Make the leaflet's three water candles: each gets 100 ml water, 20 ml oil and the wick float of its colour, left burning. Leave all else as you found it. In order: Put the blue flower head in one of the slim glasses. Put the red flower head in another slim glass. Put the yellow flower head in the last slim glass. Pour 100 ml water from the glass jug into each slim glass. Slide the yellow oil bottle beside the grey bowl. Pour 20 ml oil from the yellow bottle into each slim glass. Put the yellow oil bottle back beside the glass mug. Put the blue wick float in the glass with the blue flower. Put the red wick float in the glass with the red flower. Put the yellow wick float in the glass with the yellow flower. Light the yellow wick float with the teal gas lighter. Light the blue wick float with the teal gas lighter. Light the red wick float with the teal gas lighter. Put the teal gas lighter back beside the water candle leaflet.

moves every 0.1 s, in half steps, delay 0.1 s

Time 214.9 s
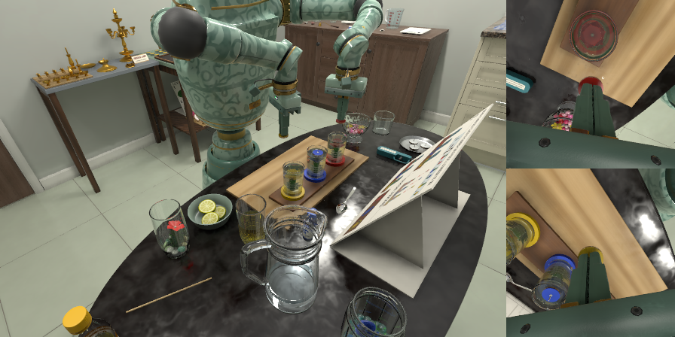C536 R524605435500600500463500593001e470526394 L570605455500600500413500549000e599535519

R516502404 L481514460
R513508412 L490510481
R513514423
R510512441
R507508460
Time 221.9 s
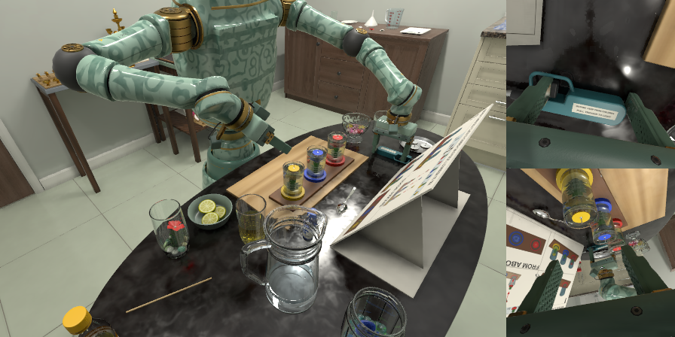C536 R519592402564570533454500589071e413540398 L614641453500600500428500570087e594561518

L500464500
L497438503500502500500e524460516
L492416508
L486402517503506501500
L472398527504510500500
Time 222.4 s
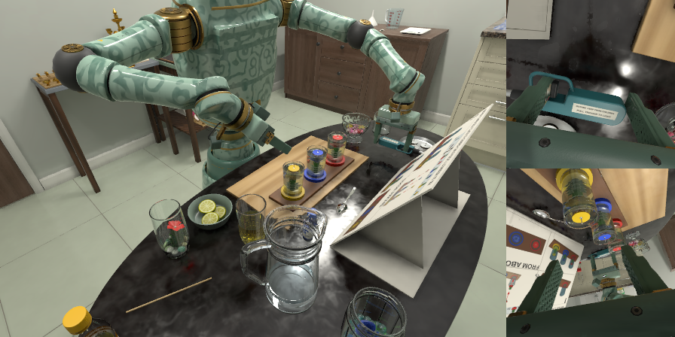C536 R519592402564570533454500589071e413540398 L614629453501600500429500570087e598554521

L461400536504514500500
L455404543506516499500
L452408540509520501500
L448414531511528500500
L450428515513534499500
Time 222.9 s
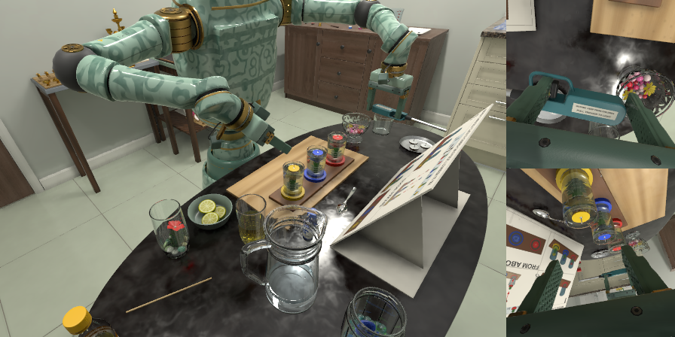C536 R519592402564569533454500589071e413540398 L604603462501600504439498579087e605538532

L458452498515536500500
R500500500 L463470485515536500500
L466480477514536498500
L468482475514536498500
L468484475514536498500
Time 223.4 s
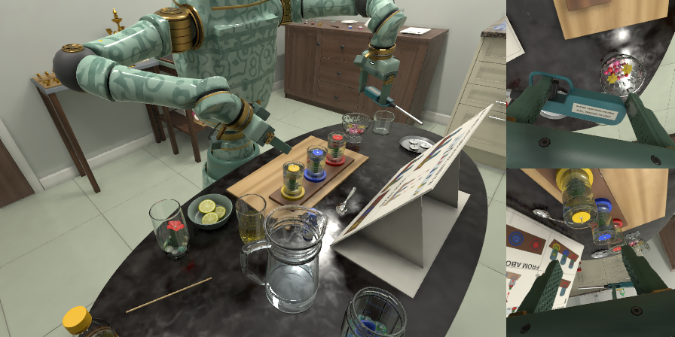C536 R519592402564570533454500589071e413540398 L593590461506599515467488594087e602530524

L469486474513534499500
L469486474513536499500
L471486473512536497500
L471484473512534497500
L469484474513534499500
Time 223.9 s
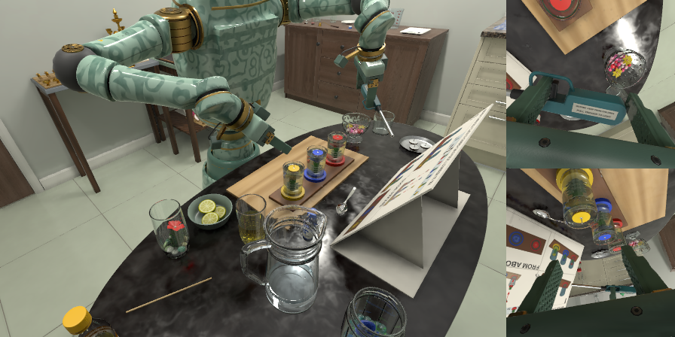C536 R519592402564570533454500589071e413540398 L585587454514596524500476597087e594527511

L471486473513536499500
L470486471512536497500
L470484471512534497500
L469484474513534499500
L471484473513536499500
